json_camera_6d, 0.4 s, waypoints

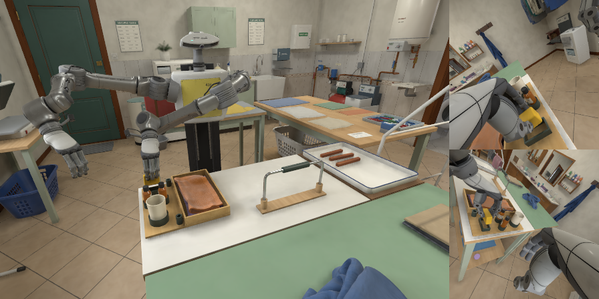R -525 73 810, 3 92 40, 83 20 -52, 42, tips 14 22 134, 25 80 136, 7 80 136, -11 80 132. L -300 105 904, 1 97 24, -36 -22 91, 18, tips 15 -31 134, 23 -65 135, 6 -65 135, -11 -64 131. Base. Camera 1344, -3 -91 -41
{"right": {"position": [-0.525, 0.073, 0.810], "rotation": [0.558, -0.350, 0.752, 0.829, 0.201, -0.522], "gripper": 0.042, "thumb": [0.014, 0.022, 0.134], "index": [0.025, 0.080, 0.136], "middle": [0.007, 0.080, 0.136], "ring": [-0.011, 0.080, 0.132]}, "left": {"position": [-0.300, 0.105, 0.904], "rotation": [-0.933, 0.092, -0.347, -0.359, -0.217, 0.908], "gripper": 0.018, "thumb": [0.015, -0.031, 0.134], "index": [0.023, -0.065, 0.135], "middle": [0.006, -0.065, 0.135], "ring": [-0.011, -0.064, 0.131]}, "base": [0.000, 0.000, 0.000]}

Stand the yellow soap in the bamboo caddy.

{"right": {"position": [-0.525, 0.073, 0.810], "rotation": [0.559, -0.350, 0.752, 0.829, 0.201, -0.522], "gripper": 0.042, "thumb": [0.014, 0.022, 0.134], "index": [0.025, 0.080, 0.136], "middle": [0.007, 0.079, 0.136], "ring": [-0.011, 0.080, 0.131]}, "left": {"position": [-0.300, 0.114, 0.908], "rotation": [-0.933, 0.089, -0.347, -0.359, -0.216, 0.908], "gripper": 0.003, "thumb": [0.016, -0.067, 0.119], "index": [0.022, -0.044, 0.126], "middle": [0.006, -0.055, 0.131], "ring": [-0.011, -0.057, 0.129]}, "base": [0.000, 0.000, 0.000]}
